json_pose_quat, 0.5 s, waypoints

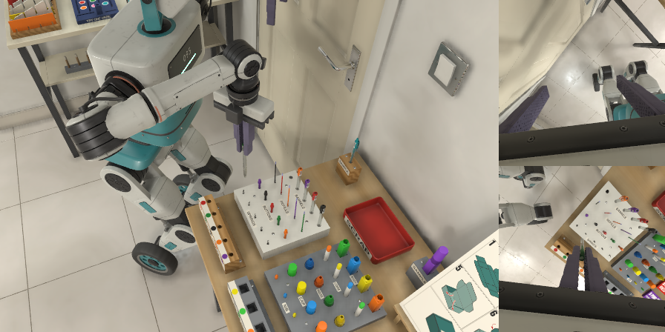R 393 -219 230, 1 0 -100, 97 -26 1, 9. L 316 307 285, 0 0 -100, 0 -100 0, 128. Base. Camera 618 -839 988, -20 59 -78, 95 33 0
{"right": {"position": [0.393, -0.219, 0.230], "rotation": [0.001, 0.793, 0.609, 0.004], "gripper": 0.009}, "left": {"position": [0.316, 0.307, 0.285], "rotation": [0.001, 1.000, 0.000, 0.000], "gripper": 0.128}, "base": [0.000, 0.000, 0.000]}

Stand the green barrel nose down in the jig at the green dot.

{"right": {"position": [0.333, -0.293, 0.200], "rotation": [0.002, 0.893, 0.451, -0.001], "gripper": 0.000}, "left": {"rotation": [0.000, 1.000, 0.000, 0.000]}}
